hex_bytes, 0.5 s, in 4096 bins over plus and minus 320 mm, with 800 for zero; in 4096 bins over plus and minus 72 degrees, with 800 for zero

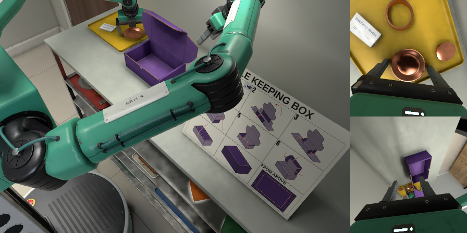R 111 586 811, -47 84 25, -72 -20 -67, 60. L -193 782 1126, -3 98 20, 99 1 15, 110. Base. Camera 802, 0 78 62, 100 0 0

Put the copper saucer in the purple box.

80080080080080080074C7FF7FE803800800800436800800800
